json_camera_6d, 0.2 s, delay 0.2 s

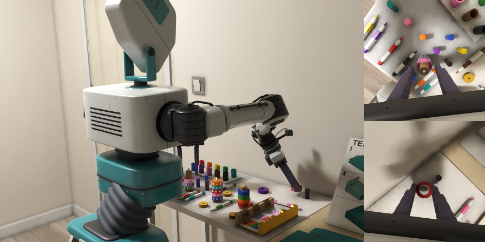R 442 251 1576, 53 84 10, -13 20 -97, 41. L 29 212 1667, 4 98 20, 100 -5 7, 52. Base. Camera 618, -4 -98 -20
{"right": {"position": [0.442, 0.251, 1.576], "rotation": [0.836, -0.505, -0.214, -0.126, 0.202, -0.971], "gripper": 0.041}, "left": {"position": [0.029, 0.212, 1.667], "rotation": [-0.081, -0.192, 0.978, 0.996, -0.054, 0.072], "gripper": 0.052}, "base": [0.000, 0.000, 0.000]}

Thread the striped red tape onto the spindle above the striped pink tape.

{"right": {"position": [0.359, 0.218, 1.589], "rotation": [0.834, -0.551, 0.029, 0.163, 0.194, -0.967], "gripper": 0.038}, "left": {"position": [-0.003, 0.147, 1.686], "rotation": [-0.144, -0.192, 0.971, 0.989, -0.066, 0.134], "gripper": 0.052}, "base": [0.000, 0.000, 0.000]}
